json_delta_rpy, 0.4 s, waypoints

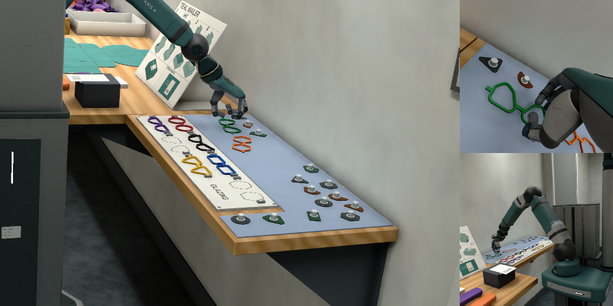R -26 -603 26, 6 -2 -100, -26 -97 0, 8, tips 17 31 107, 18 64 108, 6 43 75. Base. Camera -1948 197 653, 87 -37 -33, -36 -93 11

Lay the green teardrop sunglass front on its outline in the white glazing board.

{"arm": {"position": {"x": -1.9, "y": 0.0, "z": -0.1}, "rotation": {"roll": 0.0, "pitch": -0.2, "yaw": 0.0}, "thumb": {"thumb_x": 0.0, "thumb_y": -0.6, "thumb_z": -0.6}, "index": {"index_x": 0.0, "index_y": -0.1, "index_z": 0.0}, "middle": {"middle_x": 0.1, "middle_y": 0.2, "middle_z": -0.1}}, "base": {"forward": 5.7, "left": 0.0, "turn_left": 0.0}}
